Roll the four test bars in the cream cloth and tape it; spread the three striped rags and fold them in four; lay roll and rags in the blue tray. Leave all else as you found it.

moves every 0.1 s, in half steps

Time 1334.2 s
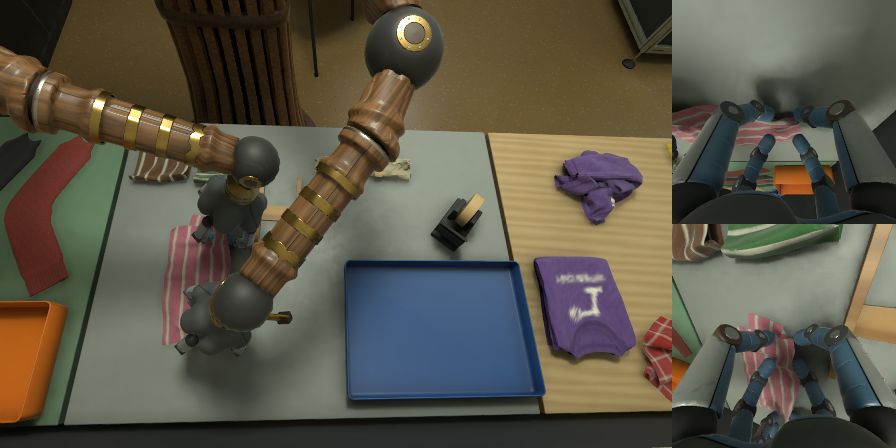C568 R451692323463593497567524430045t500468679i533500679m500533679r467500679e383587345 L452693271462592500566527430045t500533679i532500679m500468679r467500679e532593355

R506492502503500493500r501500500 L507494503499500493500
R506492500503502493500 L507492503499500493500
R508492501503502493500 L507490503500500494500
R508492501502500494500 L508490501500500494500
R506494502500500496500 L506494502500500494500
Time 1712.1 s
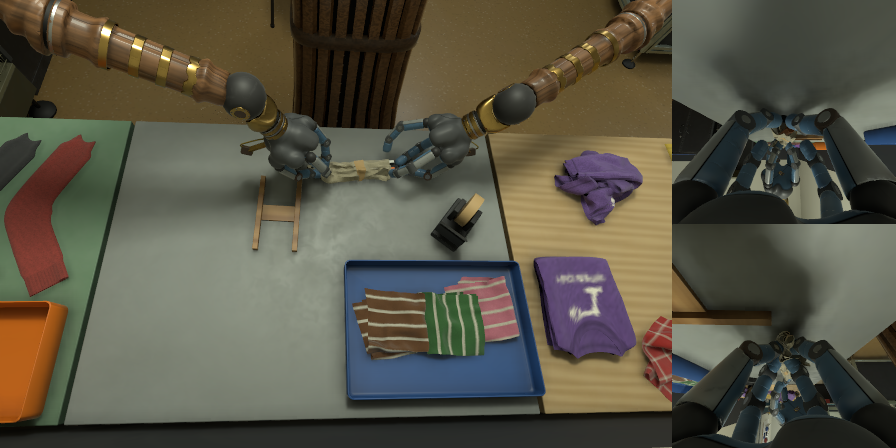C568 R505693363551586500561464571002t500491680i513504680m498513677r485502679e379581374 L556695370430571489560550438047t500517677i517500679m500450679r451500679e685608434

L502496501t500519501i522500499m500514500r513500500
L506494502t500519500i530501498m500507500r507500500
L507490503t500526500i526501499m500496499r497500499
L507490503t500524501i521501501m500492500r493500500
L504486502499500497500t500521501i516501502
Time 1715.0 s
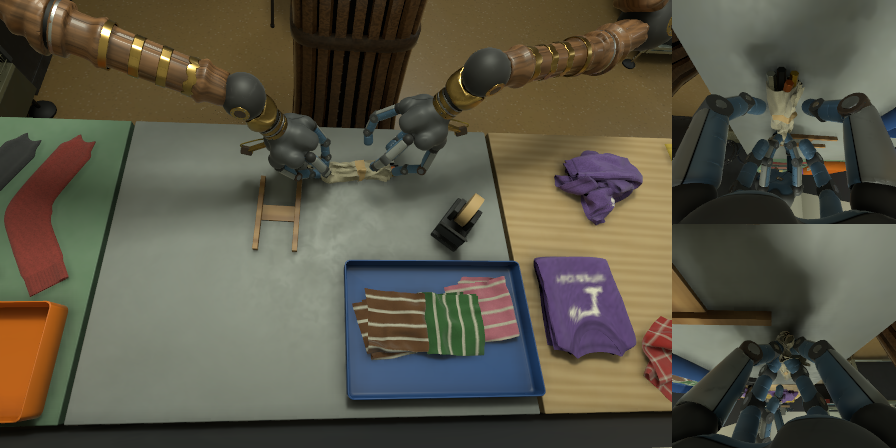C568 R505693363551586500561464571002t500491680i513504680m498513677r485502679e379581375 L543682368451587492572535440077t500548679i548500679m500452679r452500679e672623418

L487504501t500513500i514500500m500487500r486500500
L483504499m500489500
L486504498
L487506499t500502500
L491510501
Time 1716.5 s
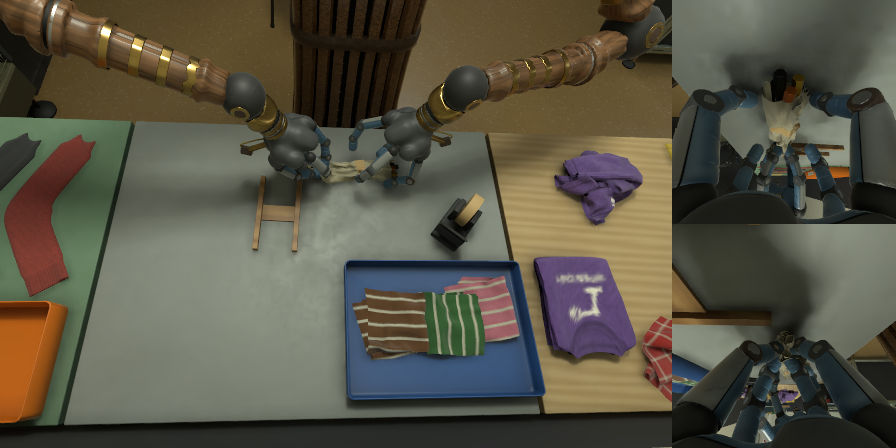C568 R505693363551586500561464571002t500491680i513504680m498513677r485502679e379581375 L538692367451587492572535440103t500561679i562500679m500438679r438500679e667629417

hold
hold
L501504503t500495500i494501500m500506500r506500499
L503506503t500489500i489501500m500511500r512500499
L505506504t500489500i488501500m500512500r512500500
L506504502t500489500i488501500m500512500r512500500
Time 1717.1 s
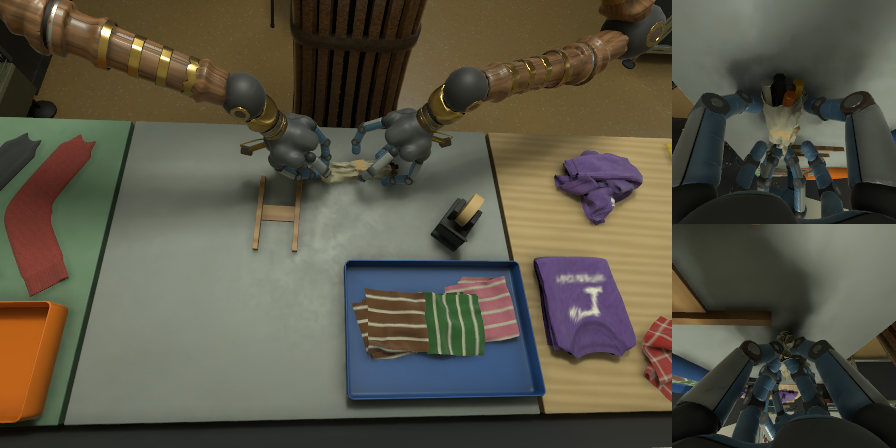C568 R505693363551586500561464571002t500491680i513504680m498513677r485502679e379581375 L538693367451587492572535440081t500550678i551500679m500449679r449500679e667628417

L506502502t500499500i498500500m500503500r502500500
L506502502t500495499i492500498m500508498r508500498
L506502502t500491498i486500496m500514496r513500496
L506502502t500489497i484500495m500515495r515500495
L506500502t500491498m500512497r511500497
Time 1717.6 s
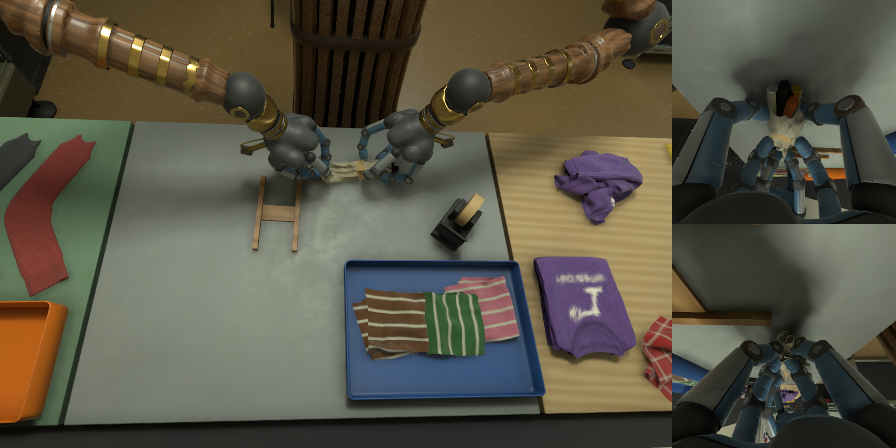C568 R505693363551586500561464571002t500491680i513504680m498513677r485502679e379581375 L540694367451587492572535440056t500539677i537499676m500464676r463500675e668627418

L506500502t500493498i491501498m500507498r507500498
L506502502r504500500
L506502502t500498500i495503499m500500501r500500501
L506502502t500500501i498504500m500497502r497500502
L506502502i500504501m500495503r495500503
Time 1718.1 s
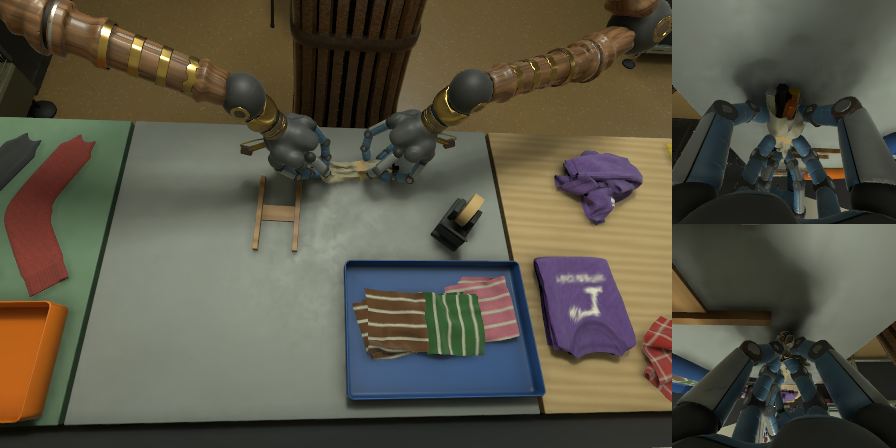C568 R505693363551586500561464571002t500491680i513504680m498513677r485502679e379581375 L541694368451587492572535439047t500536676i535496676m500469675r468500675e669626418

L506502502t500501501i501504501m500495502r495500502
Lt500501501i501504501m500496502r496500502
Lt500501501i501504501m500497501r497500501
L501502503t500501501i502504501
Lm500498501r498500501
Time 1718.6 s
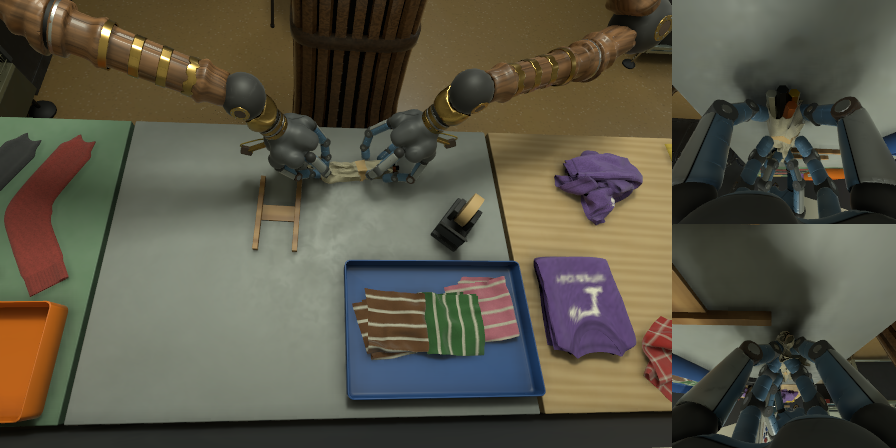C568 R505693363551586500561464571002t500491680i513504680m498513677r485502679e379581375 L541694368451587492572535440055t500538678i538497678m500463678r463500678e670626418

hold
hold
hold
Lt500501500m500499500
hold
hold
Lr499500500
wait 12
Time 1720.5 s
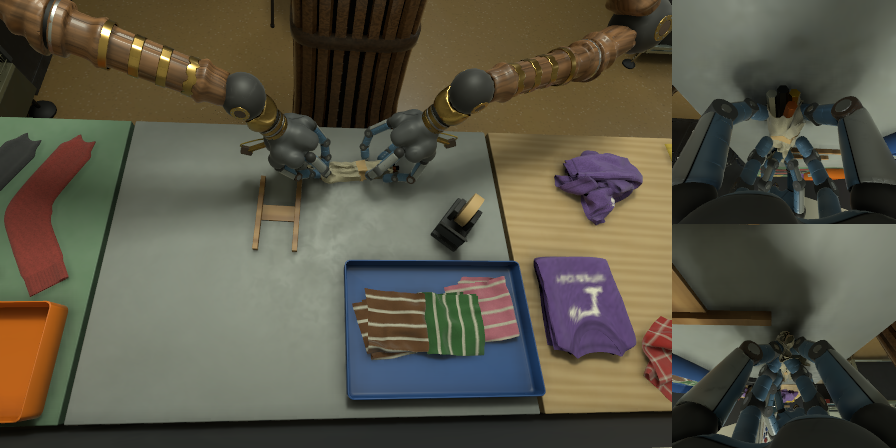C568 R505693363551586500561464571002t500491680i513504680m498513677r485502679e379581375 L541694368451587492572535440058t500539678i539497678m500461678r461500678e670626418

hold
hold
hold
hold
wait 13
L504500502t500498500i497503500m500503499r503500499
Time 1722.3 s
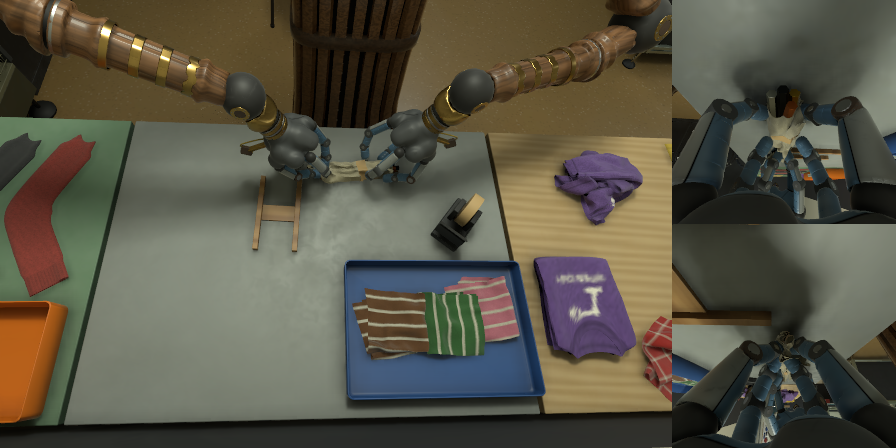C568 R505693363551586500561464571002t500491680i513504680m498513677r485502679e379581375 L541694368451587492572535440057t500539678i539497678m500461678r461500678e670626418

L506496502t500491497i487503496m500513495r513500495
L506496502t500483493i476503489m500524489r524500489
L504496502t500478490i469503484m500530485r530500485
L504494502t500481491i470505484
L504494502t500488495i482503491m500512495r512500495e500502504
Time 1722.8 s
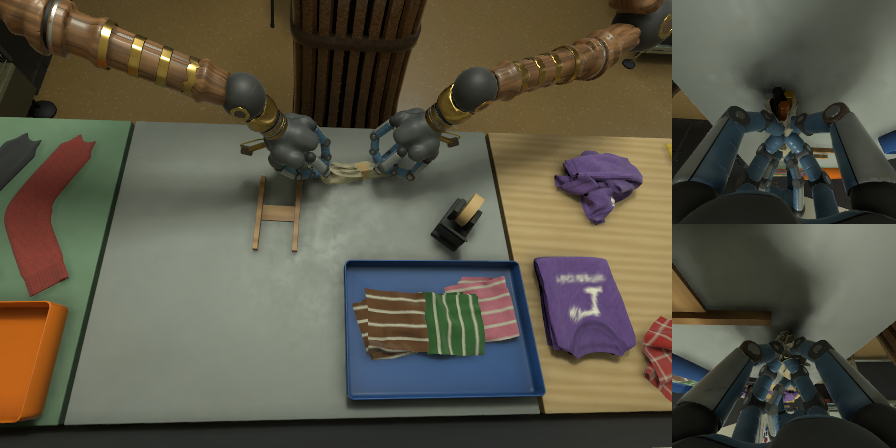C568 R505693363551586500561464571002t500491680i513504680m498513677r485502679e379581375 L543693368451587492572535440007t500516669i512500666m500490665r489502666e671625418

L504494502t500494499i492500498m500507498r507498498
L506494502i491500497m500508498r508498498
L506494502t500493497i489500495m500509496r509498496
L506496502t500492496i488500494m500511495r511498495
L506496502t500493497i490500495m500509496r509498496
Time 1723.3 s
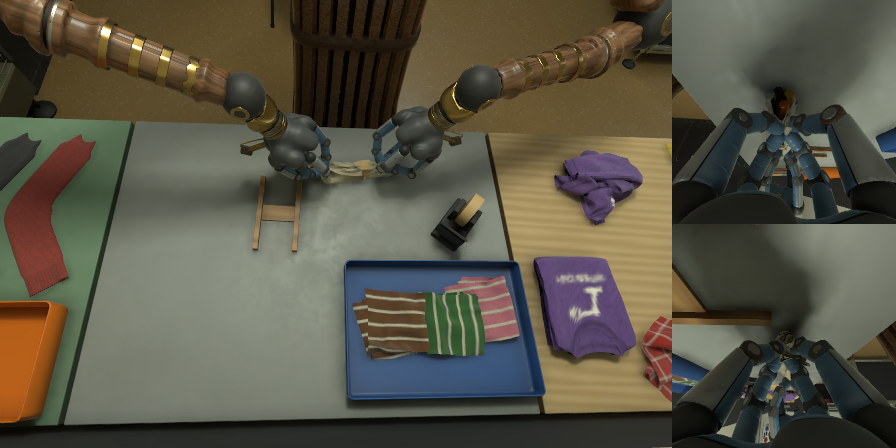C568 R505693363551586500561464571002t500491680i513504680m498513677r485502679e379581375 L544692368451587492572535440006t500516672i511500669m500490669r490502669e672624419

L504496502t500498500i497500500m500502500r502498500
L504496500t500501502i502500503m500497503r496498503
L506498502t500500501i501500502m500498502r497498502
L506498502i499500501r498499502
L506498502t500498500i498500499m500502500r501499500
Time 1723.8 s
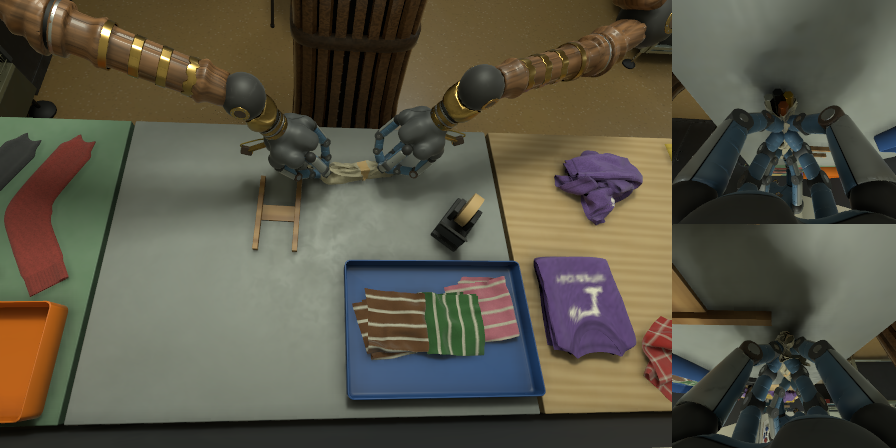C568 R505693363551586500561464571002t500491680i513504680m498513677r485502679e379581375 L545691368451587492572535440010t500516674i513500672m500487672r487501672e673623420

Lr502499500
L501498503i498500499
L501498503t500498500i497500499m500503499r503499500
hold
Li496500499m500504499r503500499
Lt500497499r503500498
Li495500498r503500498
Lm501504498r504499499
Lt500496499m501505498
hold
Li494501497
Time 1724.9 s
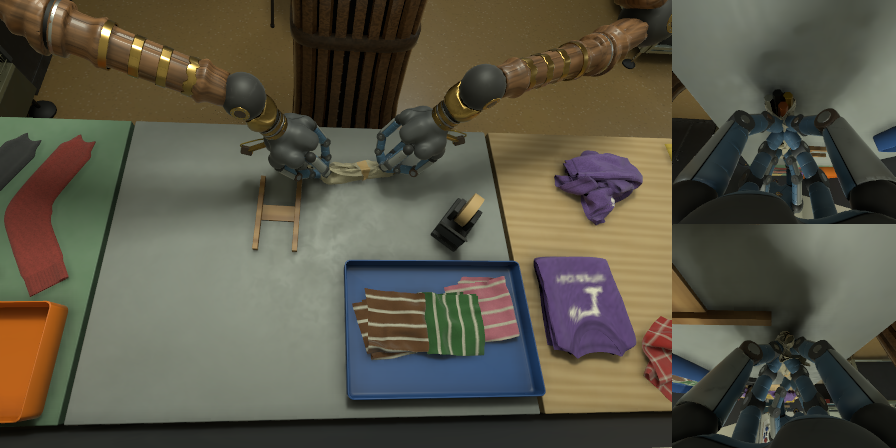C568 R505693363551586500561464571002t500491680i513504680m498513677r485502679e379581375 L546691368451587492572535440005t500514675i512499674m500489674r490500673e673622420

L501496503t500496498m500506497r504500498
L502492501i493501497
L502490501t500495498
L503490503r504499498
L503490503m500506497
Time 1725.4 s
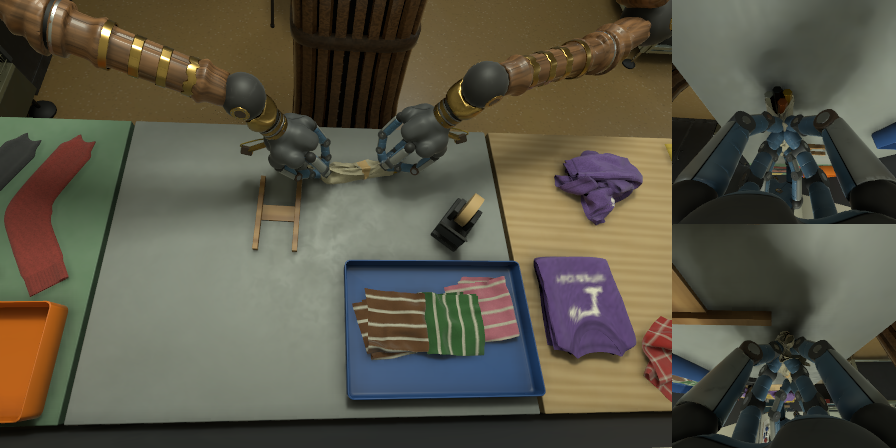C568 R505693363551586500561464571002t500491680i513504680m498513677r485502679e379581375 L546689368451587492572535440004t500514676i512499674m500490674r490501673e674622420

L504490502t500495497i492501496r505499498
L504490502m500507497
L504490502
Lt500494497r505499497
hold
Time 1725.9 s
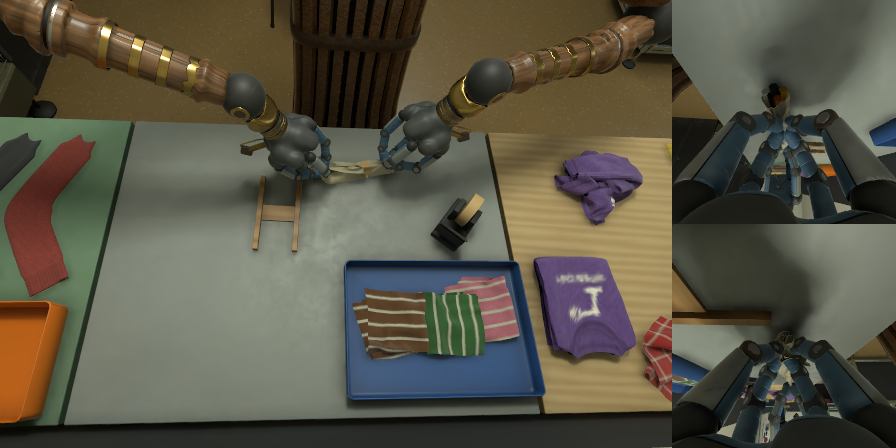C568 R505693363551586500561464571002t500491680i513504680m498513677r485502679e379581375 L547687368451587492572535440004t500514676i512499675m500490674r491501674e675621419

L499498502m500507496
Li491501496r506499497
hold
L501498503
Lt500493497i491501495m500508496
hold
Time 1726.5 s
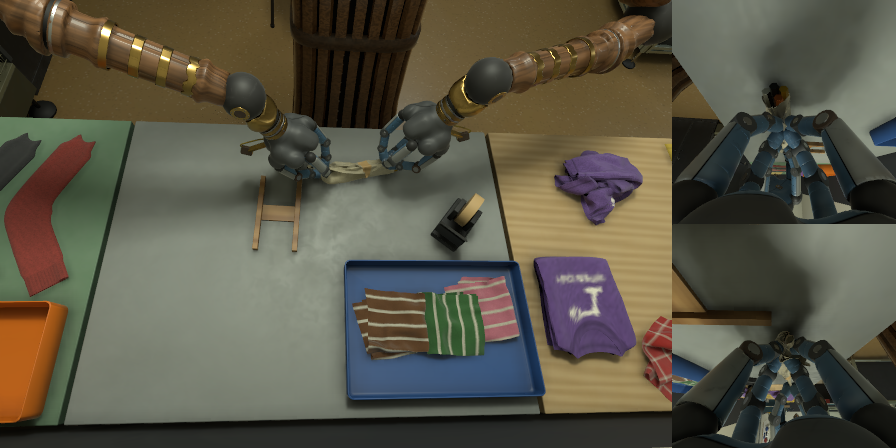C568 R505693363551586500561464571002t500491680i513504680m498513677r485502679e379581375 L547687368451587492572535440004t500513677i511499675m500490675r491502674e675621419

Lt500493496
Lt500493496i490502494m500509495r507498496
hold
hold
hold
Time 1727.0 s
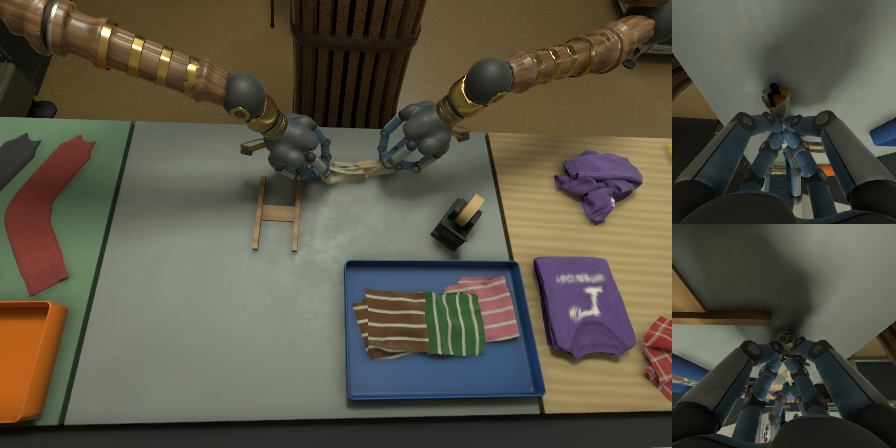C568 R505693363551586500561464571002t500491680i513504680m498513677r485502679e379581375 L547687368451587492572535440004t500513677i512498676m499490675r491501674e675621419

hold
hold
hold
hold
hold
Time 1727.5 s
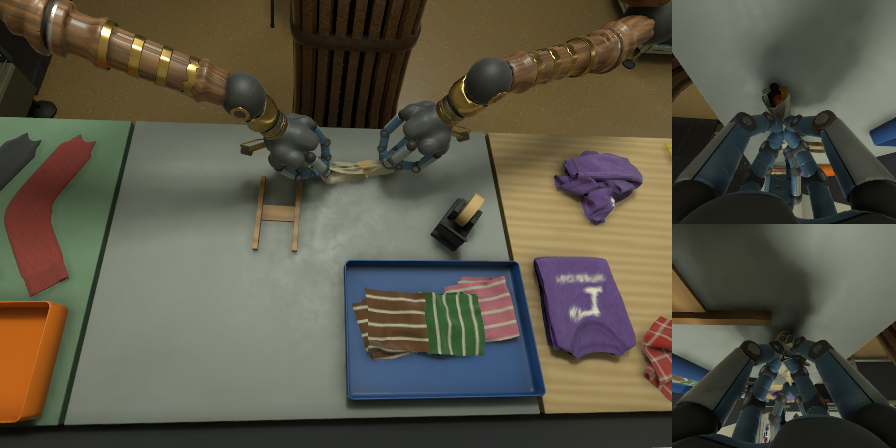C568 R505693363551586500561464571002t500491680i513504680m498513677r485502679e379581375 L547687368451587492572535440004t500513677i512498676m499490675r491501674e675621419

hold
hold
hold
hold
hold
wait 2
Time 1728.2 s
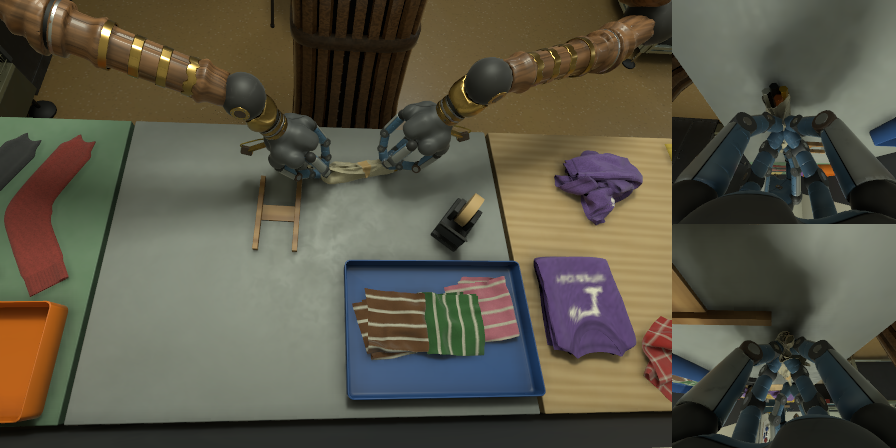C568 R505693363551586500561464571002t500491680i513504680m498513677r485502679e379581375 L547687368451587492572535440004t500513677i512498676m499490675r491501674e675621419

hold
hold
hold
hold
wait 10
L502494501
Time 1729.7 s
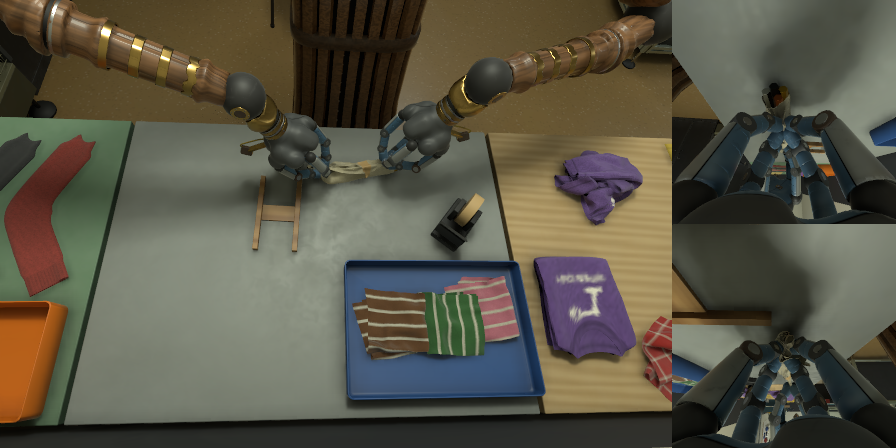C568 R505693363551586500561464571002t500491680i513504680m498513677r485502679e379581375 L547687368451587492572535440004t500513677i512498676m499490675r491501674e675621419

L503488499
L503486499e498500499
L502488501
L501488503
L501488503
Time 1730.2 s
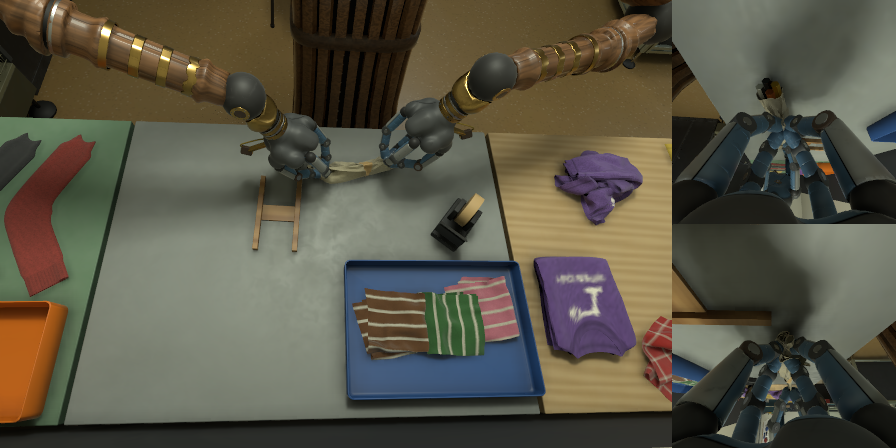C568 R505693363551586500561464571002t500491680i513504680m498513677r485502679e379581375 L547684367451587492572535440004t500513677i512498676m499489675r491501674e675620419

L502488501
L502488501
L501490503
hold
hold
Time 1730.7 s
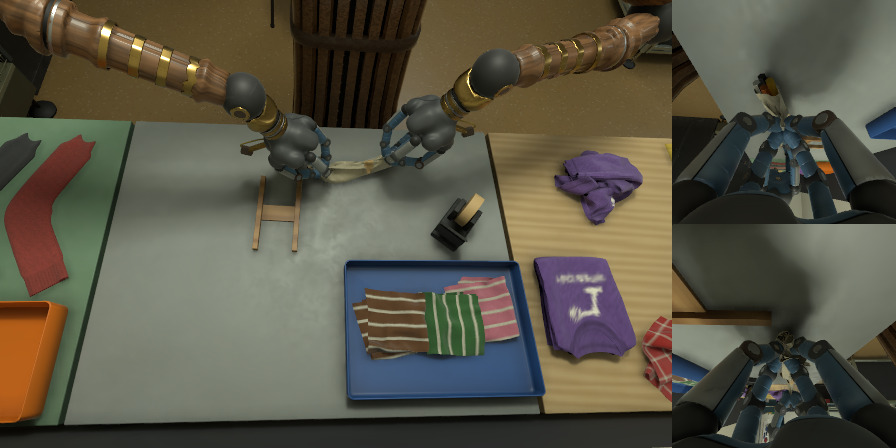C568 R505693363551586500561464571002t500491680i513504680m498513677r485502679e379581375 L547682368451587492572535440004t500513677i512499676m499489675r491501674e675620419

Lt500490494i486501492m501512492r510499494
Lt500488493i483501490m501516490r513499492
Lt500486491i480502487m501519487r516499489
Lt500484490i477502485m500521486r519499487
Lt500482488i475502482m500524483r521498485
Lt500481487i473502481m500525482r523498484
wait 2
Lr523498483
hold
L500500504
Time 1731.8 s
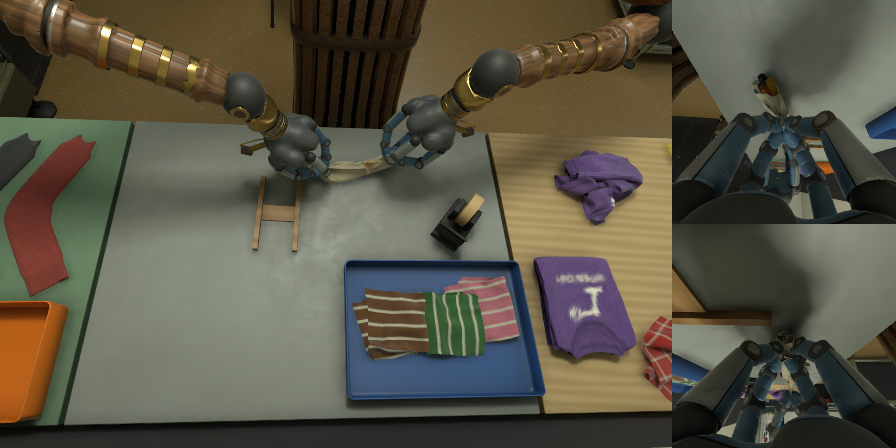C568 R505693363551586500561464571002t500491680i513504680m498513677r485502679e379581375 L547682367451587492572535440002t500513677i511498676m500490675r492502674e675620419

L501502509500498500500
L501504513500496500500
L500504515t500483489i477502484m500522485r519498486
L500506515500498500500t500489493i484502490m500514491r512498492
L501506513500496500500t500493496i490502494m500508495r506498496
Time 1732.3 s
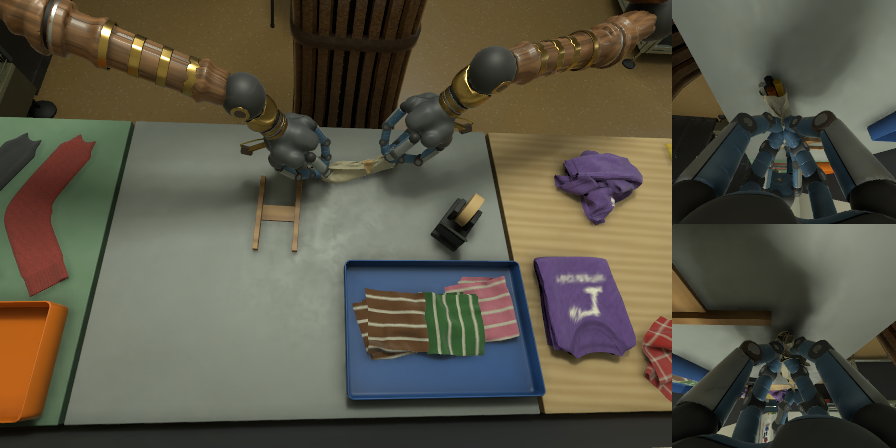C568 R505693363551586500561464571002t500491680i513504680m498513677r485502679e379581375 L547683370451587491573535441003t500513677i511498676m500490675r492502674e675620422

L502508516500496500500
L502508516500496500500
L499508517500496500500
L499506517500494500500e493510521
L499508517500494500500e493510521
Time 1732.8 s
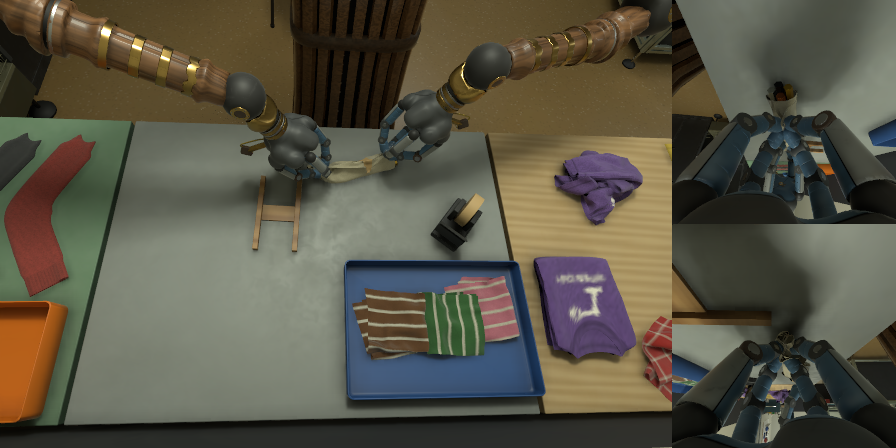C568 R505693363551586500561464571002t500491680i513504680m498513677r485502679e379581374 L547686374451587489575535445004t500513677i511498676m500490675r491502674e675622427

L498508514500496500500
L498508514500496500500e499500502
L499510513e503494493
L499510513500498500500e505492489
L499510513500496500500e505492489
